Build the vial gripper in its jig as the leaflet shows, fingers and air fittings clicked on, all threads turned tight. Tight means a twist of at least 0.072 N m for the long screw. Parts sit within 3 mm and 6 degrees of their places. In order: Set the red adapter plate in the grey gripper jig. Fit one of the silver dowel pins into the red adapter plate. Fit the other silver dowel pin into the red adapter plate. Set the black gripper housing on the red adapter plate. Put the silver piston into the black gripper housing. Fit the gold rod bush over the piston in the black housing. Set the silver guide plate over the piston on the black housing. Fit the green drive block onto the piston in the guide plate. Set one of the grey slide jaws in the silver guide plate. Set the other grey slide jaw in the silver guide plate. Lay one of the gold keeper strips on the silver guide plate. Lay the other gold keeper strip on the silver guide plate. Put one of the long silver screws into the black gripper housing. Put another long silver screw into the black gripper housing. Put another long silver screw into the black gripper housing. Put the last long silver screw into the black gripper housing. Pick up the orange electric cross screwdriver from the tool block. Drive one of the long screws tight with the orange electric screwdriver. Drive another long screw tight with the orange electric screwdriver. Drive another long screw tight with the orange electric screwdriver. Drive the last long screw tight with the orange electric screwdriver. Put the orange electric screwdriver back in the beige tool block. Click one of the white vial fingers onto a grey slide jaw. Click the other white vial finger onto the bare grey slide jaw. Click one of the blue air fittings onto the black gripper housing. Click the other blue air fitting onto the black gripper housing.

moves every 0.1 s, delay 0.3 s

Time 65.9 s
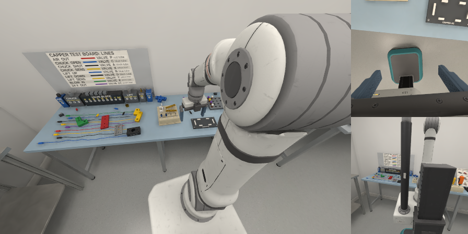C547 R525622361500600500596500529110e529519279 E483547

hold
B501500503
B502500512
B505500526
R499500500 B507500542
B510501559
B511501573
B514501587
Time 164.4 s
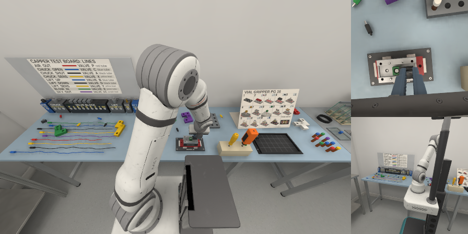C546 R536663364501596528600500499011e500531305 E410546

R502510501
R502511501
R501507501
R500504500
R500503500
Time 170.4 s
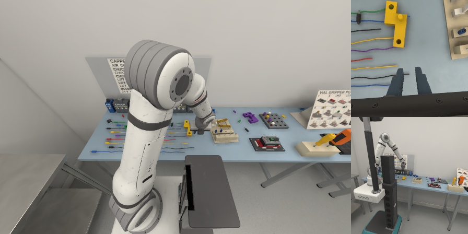C546 R537655364500596528600500500022e496529301 E410546

hold
hold
R478491507499500500504
R456484514497500500500
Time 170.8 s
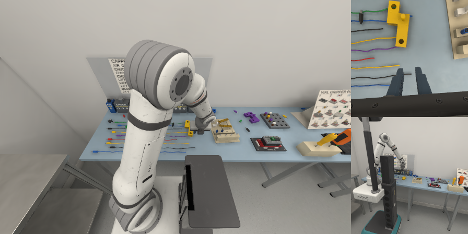C546 R537655364500596528600500500022e496529301 E410546

R439485518497500499500
R437493518497500500500
R437498519497500501500
R436500520497500501500
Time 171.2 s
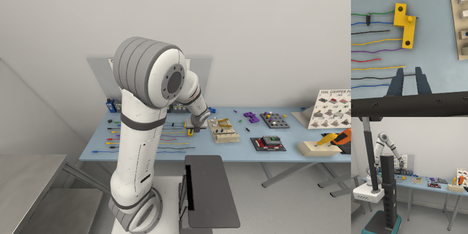C546 R526651368501597526600500500026e488526299 E410546

R435500520497500500500
R436500520497500500500
R436500521
R435501521498500501500
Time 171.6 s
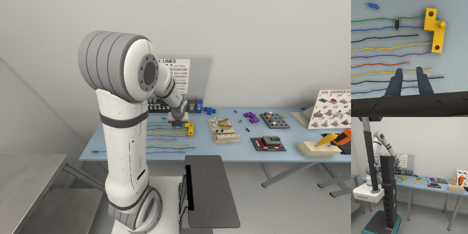C546 R503650374500597523600500500026e481525301 E410546

R435501520497500501500
R436500520497500501500
R436500521497500501500
R436500521
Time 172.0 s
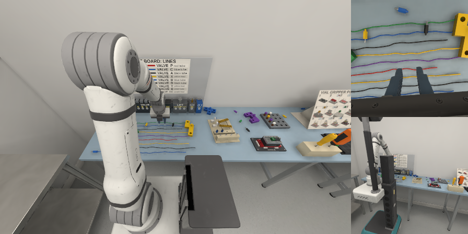C546 R473650383501598519600499499026e469527307 E410546

R435501521497499500500
R435501520497499500500
R436500521497500501500
R436500521498500501500
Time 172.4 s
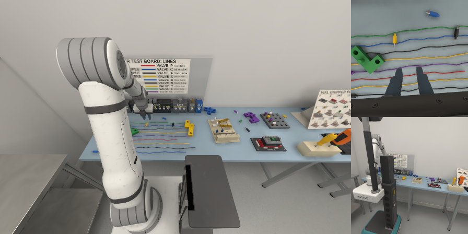C546 R451650390501599515600500499026e462530313 E410546

R436500520498500501500
R436500520498500500500
R436500521497500501500
R436500521497500501500
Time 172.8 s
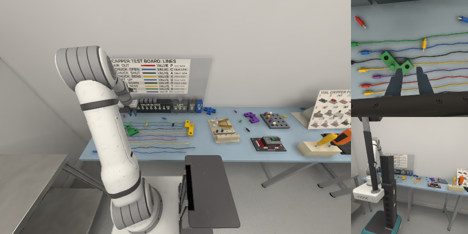C546 R424650398501599511600499500026e450536322 E410546

R436501520497500501500
R437503520498500500500
R438510519498500500500
R442521518497500501500
